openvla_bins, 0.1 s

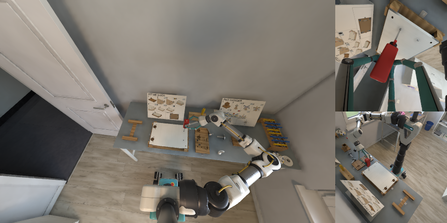R 166 129 1009, -73 33 60, -12 81 -58, 27, tips 0 -44 198, 8 5 197, -6 5 197. Base. Camera 1984, -1 -57 -82

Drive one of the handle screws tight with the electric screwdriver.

128 130 131 128 128 128 37 128 124 130 127 127 127 129 127 127 128 128 128
